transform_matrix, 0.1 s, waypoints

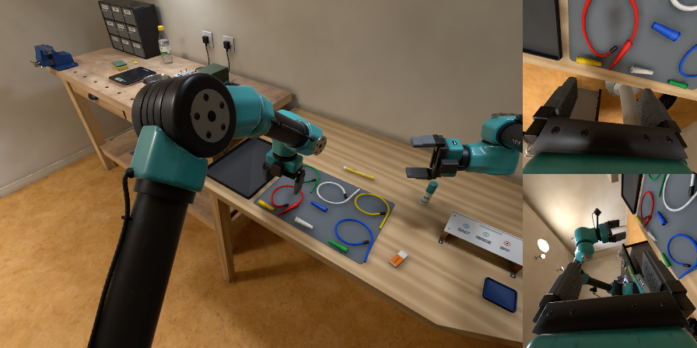R 727 -290 242, 6 98 -18, -1 -18 -98, 94. L 681 63 135, -1 0 -100, -39 -92 0, 94. Camera 53 15 708, 74 14 -65, 18 -98 0
right matrix: 0.998 -0.007 0.062 0.727 -0.063 -0.184 0.981 -0.290 0.005 -0.983 -0.184 0.242; gripper: 0.094
left matrix: 0.922 -0.387 -0.009 0.681 -0.387 -0.922 0.005 0.063 -0.010 -0.001 -1.000 0.135; gripper: 0.094

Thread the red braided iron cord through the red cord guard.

done
